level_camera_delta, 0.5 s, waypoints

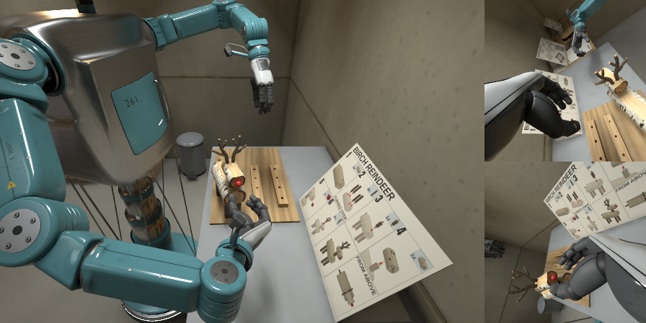R 6 387 379, -31 0 95, 82 50 27, 37, tips 15 21 125, 24 73 126, 7 72 125. L 59 290 692, 0 100 0, -33 0 94, 33, tips 15 -23 124, 23 -71 126, 6 -71 125. Base. Camera 1460, 1 59 81, 100 -1 0

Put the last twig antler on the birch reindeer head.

R500500500500500500499t500500500i500500500m500500500 L508501515501500500501t500500500i500500500m500500500 B500500500
